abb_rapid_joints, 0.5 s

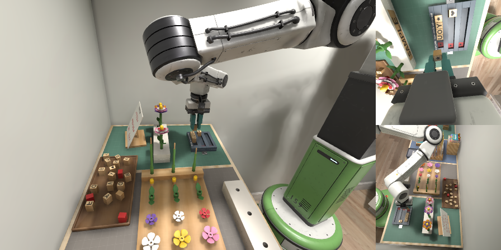R joints 1 80 126 135 124 73 133, 493 -295 125, 0 0 -100, -99 13 0, 19. Torso joints 570. Base. Camera 798 305 508, -35 -79 -49, -93 36 8
MoveAbsJ [1.3,80.0,126.2,134.9,123.7,73.1,132.6], vmax, fine, tool0;
g_MoveTo 19.0;
Set_torso [569.8];
Set_base [0.0,0.0,0.0];

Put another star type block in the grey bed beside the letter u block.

MoveAbsJ [3.8,75.0,132.2,128.7,130.4,70.0,135.9], vmax, fine, tool0;
g_MoveTo 13.1;
